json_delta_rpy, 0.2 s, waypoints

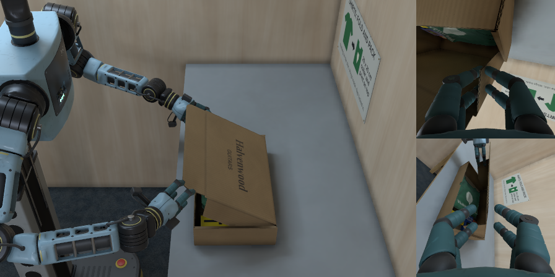R 439 -214 232, 47 83 -30, 48 5 88, 29, tips 19 -23 131, 19 23 131, -19 23 132, -19 -23 131. L 513 187 143, 84 -40 -36, 33 92 -23, 0, tips 18 5 131, 19 -9 131, -19 -8 131, -19 6 130. Base. Camera 515 -1126 1222, 0 75 -66, 100 -1 -1

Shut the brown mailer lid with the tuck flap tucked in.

{"right": {"position": {"x": 5.7, "y": 14.4, "z": -2.3}, "rotation": {"roll": 1.5, "pitch": 2.1, "yaw": -0.4}, "grip": 0.25, "thumb": {"thumb_x": 0.0, "thumb_y": 1.0, "thumb_z": 0.0}, "index": {"index_x": 0.0, "index_y": -0.5, "index_z": -0.1}, "middle": {"middle_x": 0.0, "middle_y": -0.5, "middle_z": -0.1}, "ring": {"ring_x": 0.0, "ring_y": 0.2, "ring_z": -0.1}}, "left": {"position": {"x": 0.0, "y": -0.3, "z": -0.1}, "rotation": {"roll": -0.2, "pitch": -0.2, "yaw": -0.2}, "thumb": {"thumb_x": 0.1, "thumb_y": -7.1, "thumb_z": -2.6}, "index": {"index_x": 1.0, "index_y": 19.9, "index_z": -11.8}, "middle": {"middle_x": 0.0, "middle_y": 18.8, "middle_z": -10.8}, "ring": {"ring_x": 1.0, "ring_y": -9.0, "ring_z": -3.9}}}
